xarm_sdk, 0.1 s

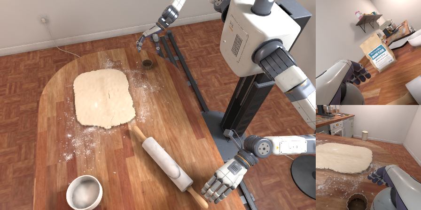R 467 -262 102, 22 46 -86, 97 -22 13, 88, tips 15 -5 124, 21 98 126, 4 98 126, -12 98 122, -28 99 105. L 439 537 127, 52 24 -82, -75 -35 -57, 62, tips 15 -8 124, 21 -85 125, 4 -85 125, -13 -85 122, -28 -88 109. Camera 674 707 949, -15 -56 -81, -96 27 -1
right.set_servo_cartesian([467.0, -261.8, 101.5, 171.5, -29.5, 81.5])
right.set_gripper_position(780)
right.move_thumb(15.3, -4.8, 124.4)
right.move_index(20.8, 98.4, 125.8)
right.move_middle(3.8, 98.2, 125.7)
right.move_ring(-12.2, 98.4, 122.0)
right.move_little(-28.0, 98.6, 105.4)
left.set_servo_cartesian([439.5, 537.1, 126.8, -145.5, -0.1, -65.3])
left.set_gripper_position(548)
left.move_thumb(14.9, -8.1, 123.9)
left.move_index(21.4, -84.7, 125.2)
left.move_middle(3.9, -85.3, 125.0)
left.move_ring(-12.7, -85.4, 121.9)
left.move_little(-27.6, -88.2, 109.2)

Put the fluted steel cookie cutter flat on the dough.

right.set_servo_cartesian([465.5, -270.7, 87.2, 172.7, -30.5, 79.8])
right.set_gripper_position(782)
right.move_index(20.7, 98.5, 125.8)
right.move_middle(3.8, 98.4, 125.7)
right.move_ring(-12.1, 98.6, 122.0)
right.move_little(-28.0, 98.7, 105.5)
left.set_servo_cartesian([440.6, 536.8, 130.7, -144.9, 0.0, -65.3])
left.set_gripper_position(556)
left.move_thumb(14.7, -8.0, 123.9)
left.move_index(21.3, -84.1, 125.2)
left.move_middle(3.8, -85.5, 125.0)
left.move_ring(-12.7, -85.3, 122.0)
left.move_little(-27.4, -88.2, 109.3)
